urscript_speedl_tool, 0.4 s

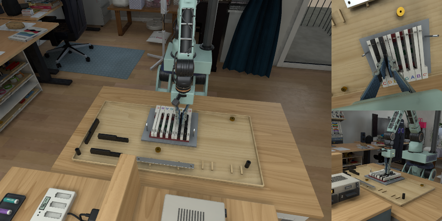R 74 698 696, 0 100 -1, -99 0 15, 10. Base. Camera 779, 0 68 74, 100 0 0

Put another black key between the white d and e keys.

speedl(in_tool([0.000, 0.000, 0.023, 0.00, 0.00, 0.00]), a=5)
rq_move(255)
set_base([0.000, 0.000, 0.000])
